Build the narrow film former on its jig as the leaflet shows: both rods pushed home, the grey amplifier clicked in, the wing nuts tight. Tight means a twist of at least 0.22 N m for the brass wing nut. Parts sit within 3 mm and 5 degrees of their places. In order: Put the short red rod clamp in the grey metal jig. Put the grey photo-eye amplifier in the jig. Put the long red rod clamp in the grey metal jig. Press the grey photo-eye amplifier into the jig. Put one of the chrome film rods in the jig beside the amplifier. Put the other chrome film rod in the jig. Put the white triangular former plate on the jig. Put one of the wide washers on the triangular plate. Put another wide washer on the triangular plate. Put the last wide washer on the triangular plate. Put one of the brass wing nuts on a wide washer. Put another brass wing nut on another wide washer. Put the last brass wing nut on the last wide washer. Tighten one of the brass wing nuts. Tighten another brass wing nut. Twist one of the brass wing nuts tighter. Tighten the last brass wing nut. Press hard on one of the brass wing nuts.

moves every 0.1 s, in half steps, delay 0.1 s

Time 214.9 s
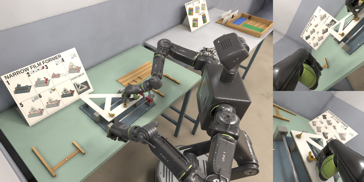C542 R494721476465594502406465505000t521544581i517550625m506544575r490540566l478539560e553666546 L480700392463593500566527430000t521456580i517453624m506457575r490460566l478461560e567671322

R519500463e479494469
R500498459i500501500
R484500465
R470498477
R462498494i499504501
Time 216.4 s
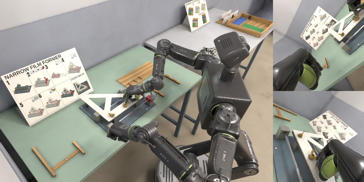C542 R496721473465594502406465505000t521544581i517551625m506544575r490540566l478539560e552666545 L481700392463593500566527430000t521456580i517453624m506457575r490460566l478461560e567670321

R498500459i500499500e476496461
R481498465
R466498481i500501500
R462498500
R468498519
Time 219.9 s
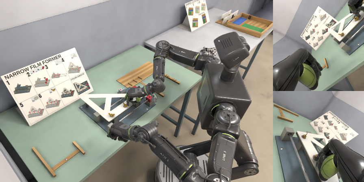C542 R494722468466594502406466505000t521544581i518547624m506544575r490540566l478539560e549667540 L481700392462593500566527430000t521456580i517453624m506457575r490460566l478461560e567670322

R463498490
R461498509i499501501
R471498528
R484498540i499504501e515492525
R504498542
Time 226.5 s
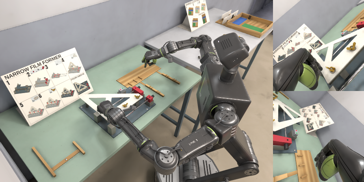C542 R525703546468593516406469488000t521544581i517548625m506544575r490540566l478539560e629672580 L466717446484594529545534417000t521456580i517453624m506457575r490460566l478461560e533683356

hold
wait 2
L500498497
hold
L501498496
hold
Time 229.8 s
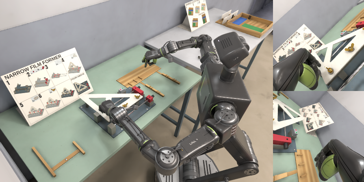C542 R525703546468593516406469488000t521544581i517548625m506544575r490540566l478539560e630671580 L469714443480594527547533418000t521456580i515438628m506457575r490460566l478461560e536681351

L526468400489484509500
L529472400489482509500i501509498
L527472402490482507500
L527472402490482507500
L527472402487484507500
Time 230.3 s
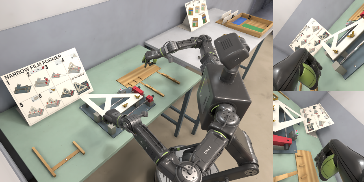C542 R525702546468593516406469488000t521544581i517548625m506544575r490540566l478539560e629672580 L475706415469594513558530424000t521456580i517451625m506457575r490460566l478461560e551674332

L526474403487484507500i500501500
L523474406490484507500e567484456
L519478425492486506500e553484468
L516486446493490504500
L509494473
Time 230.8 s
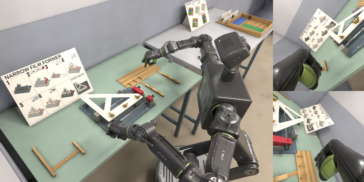C542 R525702545467593516406469488000t521544581i517548625m506544575r490540566l478539560e629671580 L480700393462593501566528430000t521456580i517453624m506457575r490460566l478461560e566671322

hold
L500498500
hold
hold
hold
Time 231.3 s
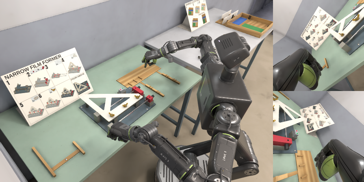C542 R525702546468593516406469488000t521544581i517548625m506544575r490540566l478539560e629671580 L481700392462593500566527430000t521456580i517453624m506457575r490460566l478461560e567671321

hold
hold
hold
hold
hold
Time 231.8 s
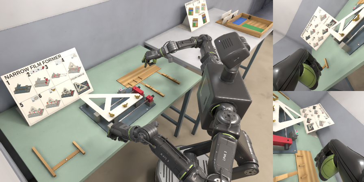C542 R525702546468593516406469488000t521544581i517548625m506544575r490540566l478539560e629671580 L481700392462593500566527430000t521456580i517453624m506457575r490460566l478461560e567671321

done
